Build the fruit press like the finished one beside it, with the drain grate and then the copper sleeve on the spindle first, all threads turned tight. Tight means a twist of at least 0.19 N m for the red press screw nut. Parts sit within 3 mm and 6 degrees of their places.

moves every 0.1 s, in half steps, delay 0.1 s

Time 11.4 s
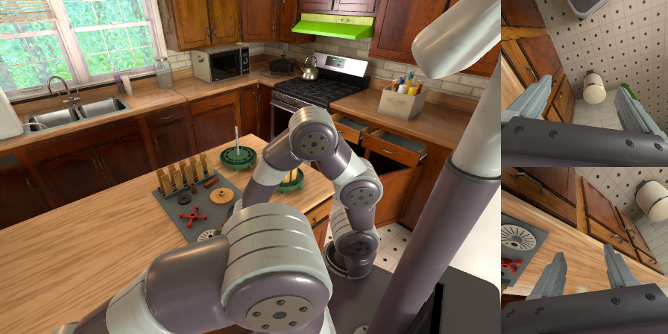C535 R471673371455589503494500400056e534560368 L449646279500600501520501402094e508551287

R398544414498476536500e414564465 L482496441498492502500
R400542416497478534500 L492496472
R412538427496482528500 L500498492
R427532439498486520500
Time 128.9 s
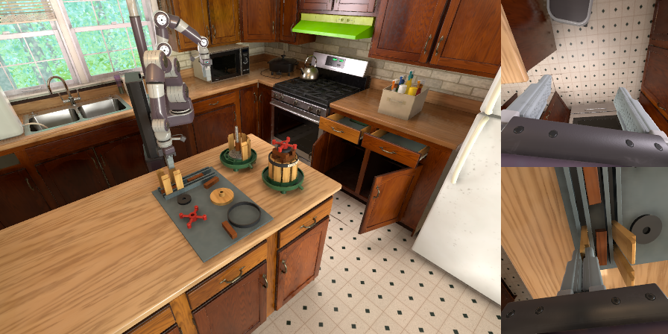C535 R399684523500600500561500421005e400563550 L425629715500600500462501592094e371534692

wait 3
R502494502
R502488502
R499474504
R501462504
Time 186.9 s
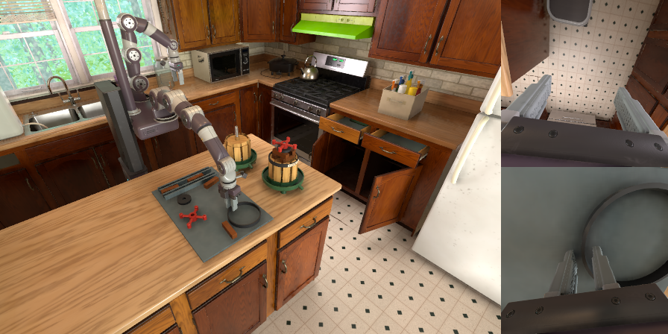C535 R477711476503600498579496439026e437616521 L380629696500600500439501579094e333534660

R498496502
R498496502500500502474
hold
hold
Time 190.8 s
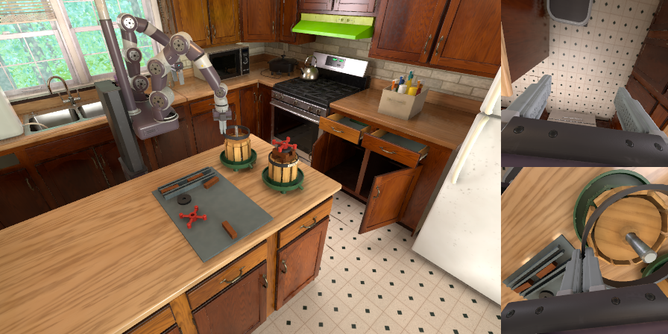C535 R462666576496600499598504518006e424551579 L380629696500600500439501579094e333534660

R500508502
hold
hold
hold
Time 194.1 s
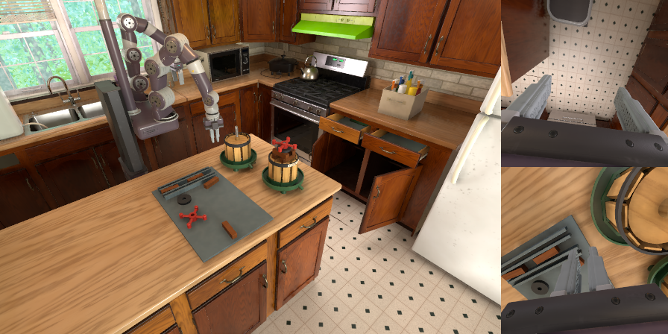C535 R450669558498600500594501534016e420550570 L380629696500600500439501579094e333534660

R430548425498480500540
R429560431498480500538
R432568438498480500500
R434574445498480500500
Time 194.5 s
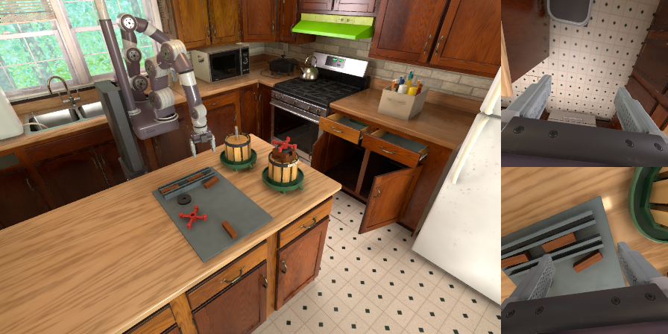C535 R436680543499600501588500547094e419555558 L380629696500600499439501579094e333534660

R437578449498482500500
R453574463498484500500
R470566477500486500500
R488558489500490498500e516554454 Le500500500
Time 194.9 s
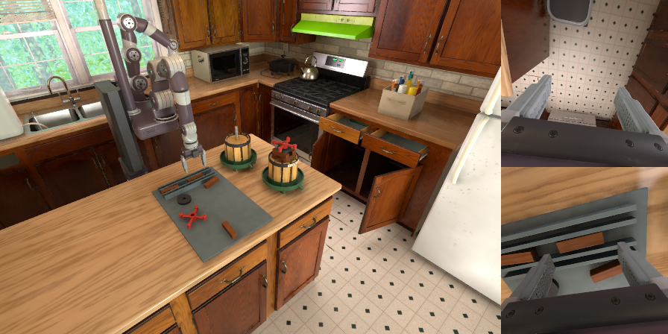C535 R425696534499600501581500558094e420567542 L379629696501600500439501579094e333534660

R497548497498494498500e518546467
R500528500498498500500e511528486
R500510502e505512495
Re502504498
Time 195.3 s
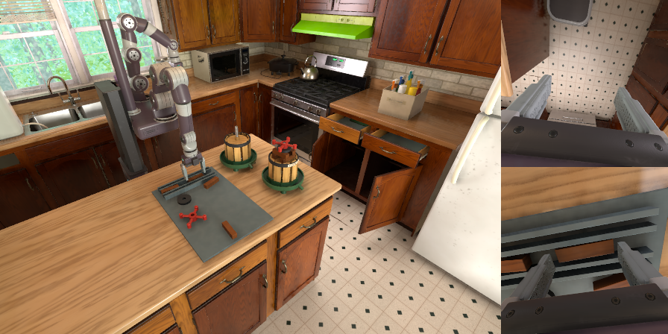C535 R425704533500600501579500561094e423577534 L380629696500600500439501579094e333534660

R500500502
hold
hold
hold
R498502500
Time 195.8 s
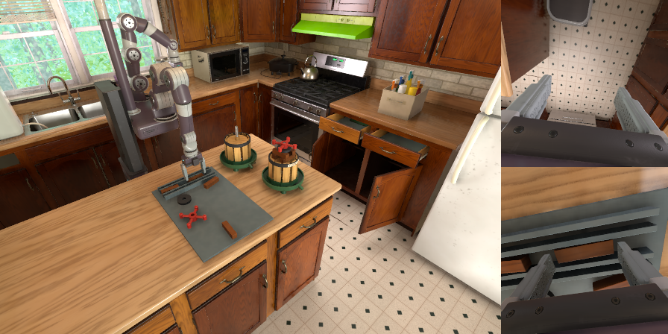C535 R425705533500600501579500561094e423577534 L380629696500600500439501579094e333534660

R498504500
R500508502
R500510502
R500510502
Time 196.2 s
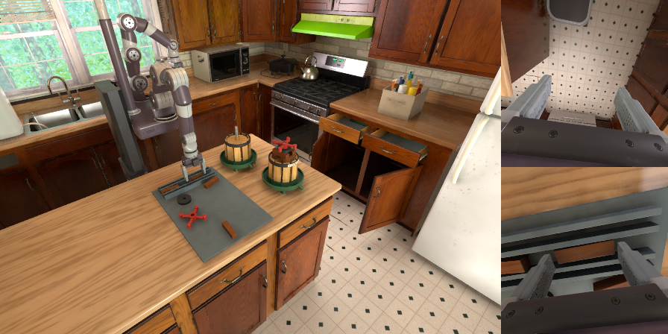C535 R425706533500600501579500561094e424578533 L380629696500600500439501579094e333534660

R498510502
R498510502
R498510500
R500508502
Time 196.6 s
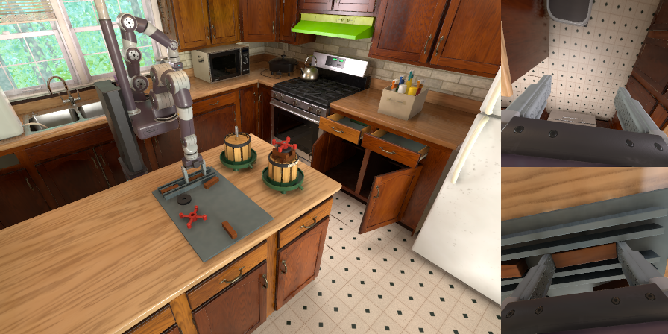C535 R425708533500600501579500561094e424581532 L380629696500600500439501579094e333534660

R500506502
hold
hold
hold
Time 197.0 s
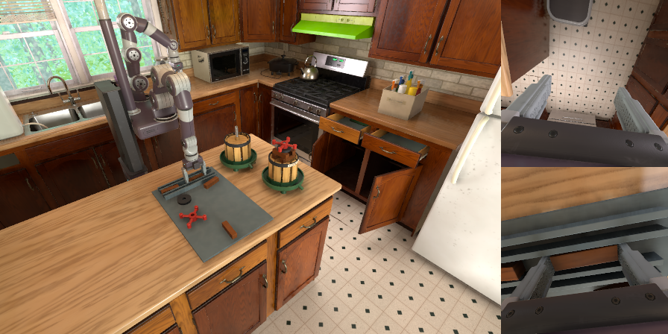C535 R425710533500600501579500561094e425583532 L380629696500600500439500579094e333534660

R498498502498500498460
R498498502498500500460
R498498502500500500490
R500498502500500500490
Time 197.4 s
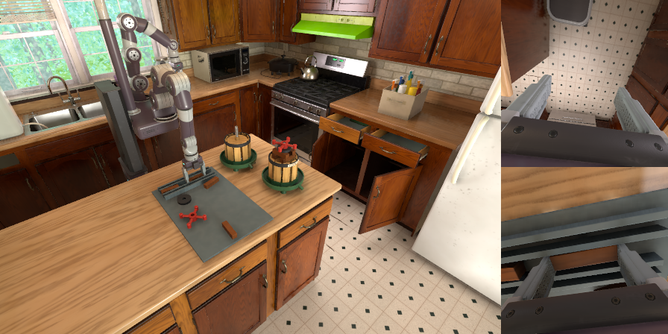C535 R425710533500600500579500561089e425583532 L380629696500600500439500579094e333534660

R500498502500500500490
hold
R500494500
R500486500
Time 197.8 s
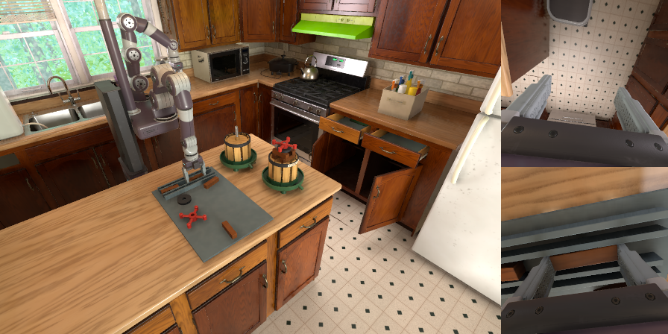C535 R425710533500600500579500561089e425583532 L380629696500600500439500579094e333534660

R500474502
R499458504
R508442510
R522434523
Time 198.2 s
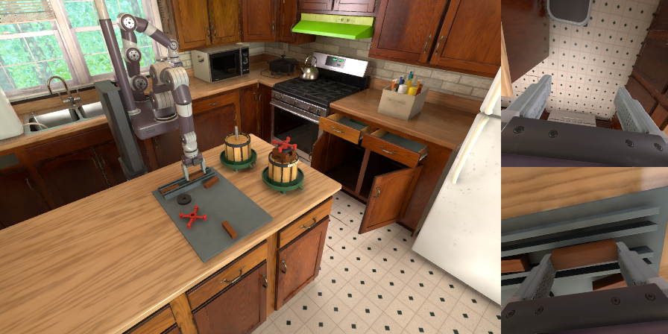C535 R425703533500600500579500561089e423577534 L380629696500600500439500579094e333534660

R537432535e518436547 Le500502500
R548432543e536436543 Le500504500
R551440546e543442538 Le500504500
R541456538e538458531 Le500502500
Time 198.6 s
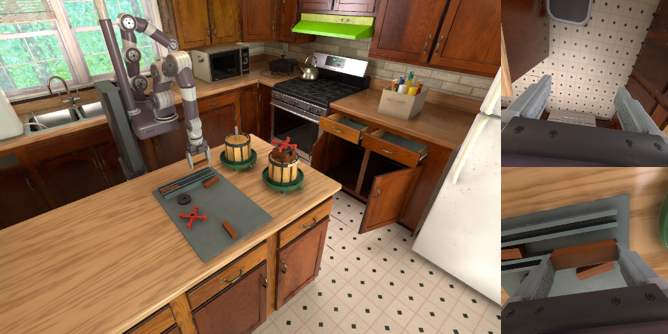C535 R433689540500600500579500561089e426564544 L379629696500600500439501579094e333534660

R529470527e525472524 Le500502500
R524474522500500500500e515478524 Le500502500
R522474521
R523474524502500500500
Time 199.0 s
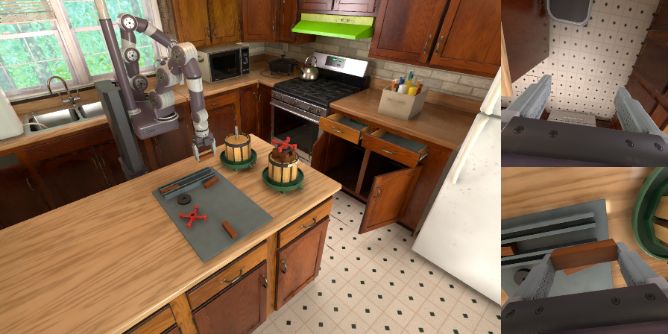C535 R440682546500600500579500561089e432556550 L380629696500600500439500579094e333534660

R536468531
R558454544
R574444553
R586446556
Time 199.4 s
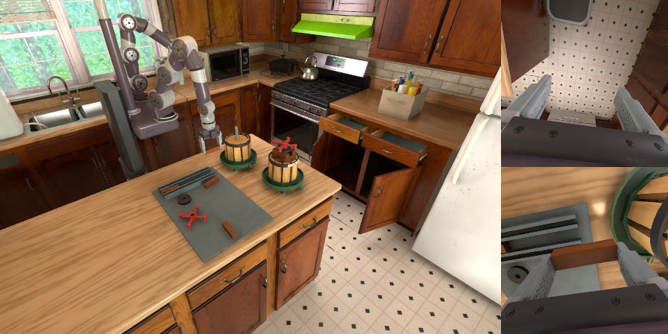C535 R450675553499600500579500561089e431551559 L380629696500600500439500579094e333534660

R593460551
R599474542
R603486535502502498500
R604494531
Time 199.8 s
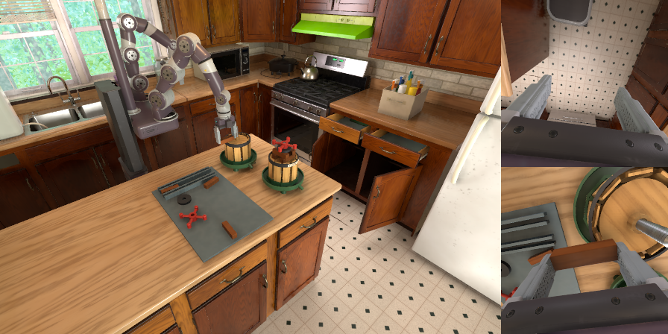C535 R470667563499600500579501561089e434550570 L380629696500600500439501579094e333534660

R592498529
R566498527500500498500
R537498527
R506500528
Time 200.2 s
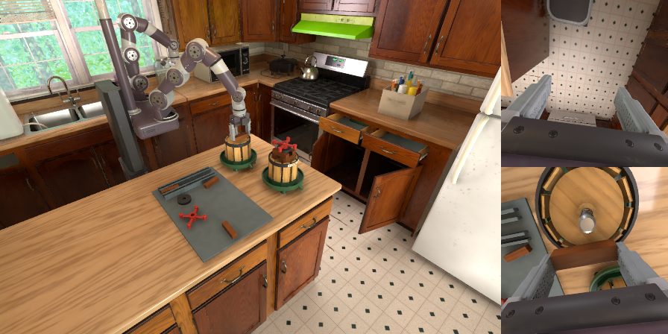C535 R487667568499600501580501560089e442556573 L380629696500600500439500579094e333534660

R490506526
R488514518
R492518508
R496512501
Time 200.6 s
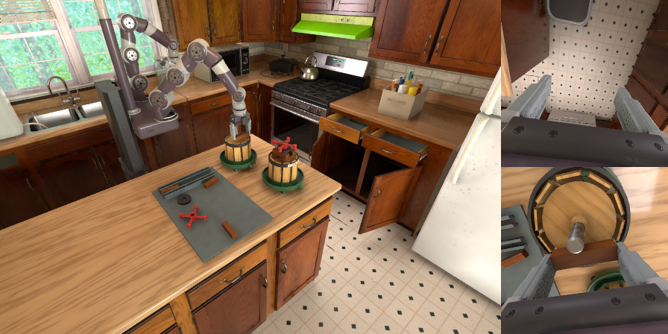C535 R486670573500600501580500560089e443557576 L380629696500600500439501579094e333534660

R498506500
R498500500
hold
hold
hold
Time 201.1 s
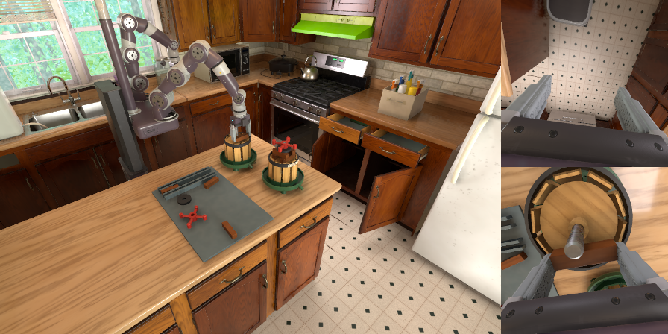C535 R486671573499600501580500560089e444558576 L380629696500600500439500579094e333534660

R496498501
R493500503500502500500
R492502507
R492504507500502500500
R493506505
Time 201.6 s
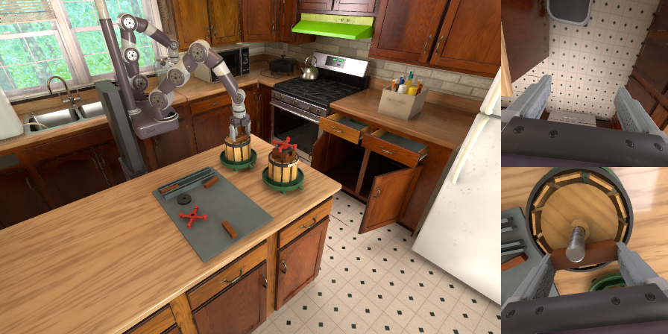C535 R486672574499600501581500559089e444558576 L380629696500600500439500579094e333534660

R493508503
R496508501
R496508501
R498506502
